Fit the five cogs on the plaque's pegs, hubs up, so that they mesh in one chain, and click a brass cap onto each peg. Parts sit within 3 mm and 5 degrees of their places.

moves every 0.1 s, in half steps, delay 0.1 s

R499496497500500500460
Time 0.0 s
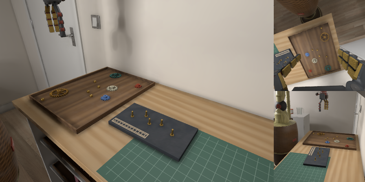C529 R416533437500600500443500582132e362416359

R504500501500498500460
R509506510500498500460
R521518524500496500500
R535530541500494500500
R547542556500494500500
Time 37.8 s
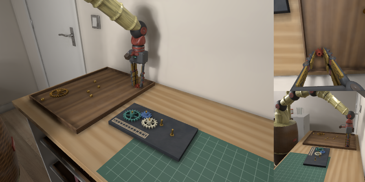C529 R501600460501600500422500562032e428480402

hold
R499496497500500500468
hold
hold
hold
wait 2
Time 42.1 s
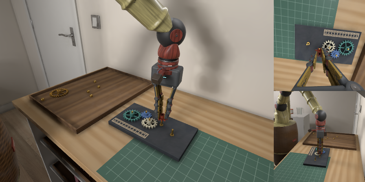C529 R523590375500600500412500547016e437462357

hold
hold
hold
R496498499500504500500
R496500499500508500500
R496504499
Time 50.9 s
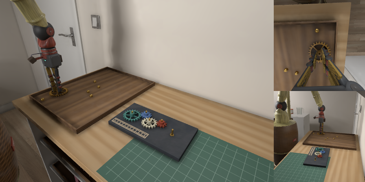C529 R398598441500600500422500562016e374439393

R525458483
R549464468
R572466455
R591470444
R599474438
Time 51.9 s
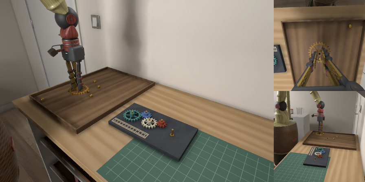C529 R438584417499600500422499562016e389433374

R603492438
R601492437
R602492435
R602494435501500498500
R603496438
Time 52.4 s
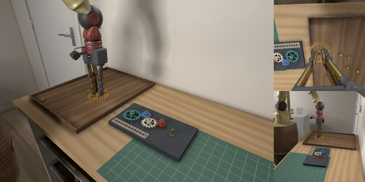C529 R462583402499600500422499562016e399436368

R603496438
R603498438
R601500437
R601500437
R601500437
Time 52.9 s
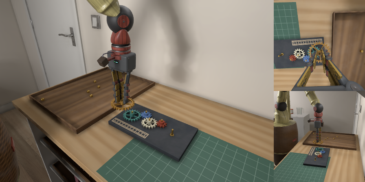C529 R488583386499600501422499562016e413442362

R601500439
R601504439
R600506441
R596508441
R588510445
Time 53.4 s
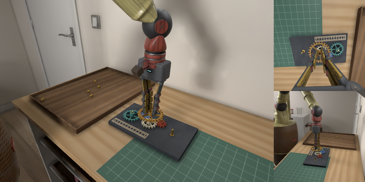C529 R517584369499600501422499562016e431456354

R574512455
R558512467
R534514480
R516514491
R503510499
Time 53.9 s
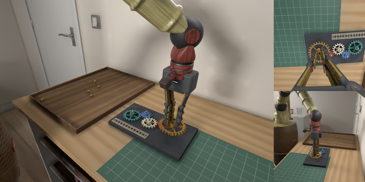C529 R530588361500600500422499562016e439465350

hold
hold
hold
R498496499
R499498497
R501500496
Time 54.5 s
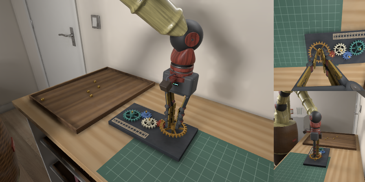C529 R531589361500600500422500562016e440466350

R499504496
R498506499
R496506501
R497506501
R497510501
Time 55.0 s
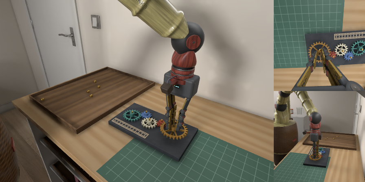C529 R531591360500600500422500562016e441467350

R497514501
R497498501
hold
hold
hold
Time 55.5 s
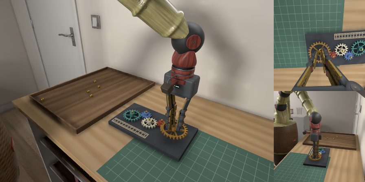C529 R531591360500600500422500562016e441468350

hold
hold
hold
R494496500
hold
R494498498
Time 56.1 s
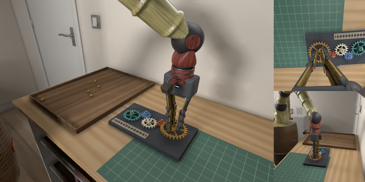C529 R531591360500600500422500562016e441467350

R496504499
R496508499
R496514501
R496518501
R497498501
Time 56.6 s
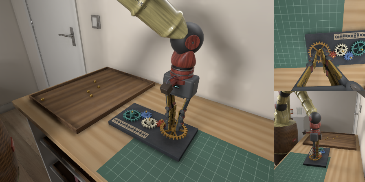C529 R531591360501600501422500562016e441468350

hold
hold
hold
hold
hold
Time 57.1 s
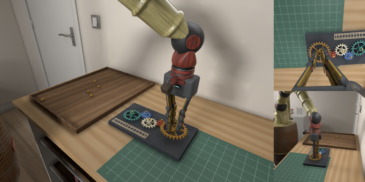C529 R531591360500600500422500562016e441467350

R496496501
R492496504
R492496506500498500500
R492500504
R496502501
R498506499
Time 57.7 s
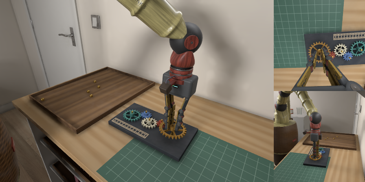C529 R530591361500600500421500561016e441467350

R497510501
R497508501
R497506501
R496506501
R496508501
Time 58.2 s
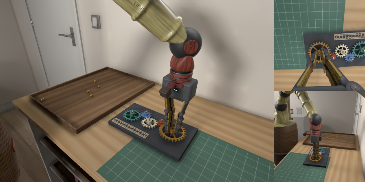C529 R530594361500600500421500561016e441468350

R496508501
R497508501
R497508501
R496508501
hold
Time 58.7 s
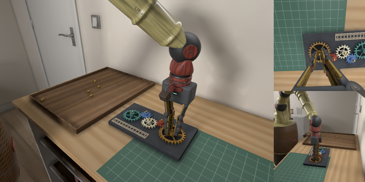C529 R530597361500600500421500561016e442470350

hold
R497496501500500500500
hold
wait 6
R496496501500500500516
hold
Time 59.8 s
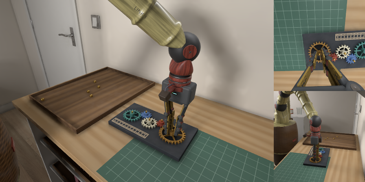C529 R530597361500600500421500561016e442470350

hold
hold
hold
hold
R498494499
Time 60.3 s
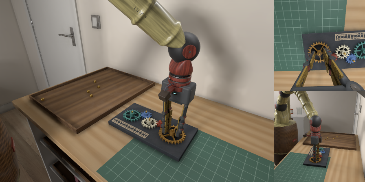C529 R530597361500600500421500561032e442470350

R498482499
R497468501
R489460507500500500500
R476464515
R455468533
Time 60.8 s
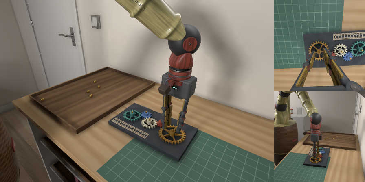C529 R528591362500600500421500561032e439465351

R437472550
R419476566
R411480569
R407484570
R409486571
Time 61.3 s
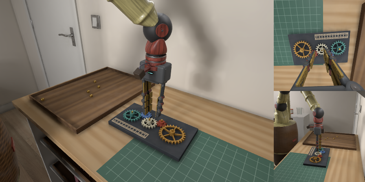C529 R509586378501600500421501561032e427453358

R408490572
R408492572
R406496572
R409496571
R409498571
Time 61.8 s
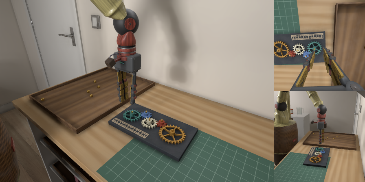C529 R486585397501600500421501561032e414445367

R409498571
R409500571
R409504571
R409508571
R409510571501502503500
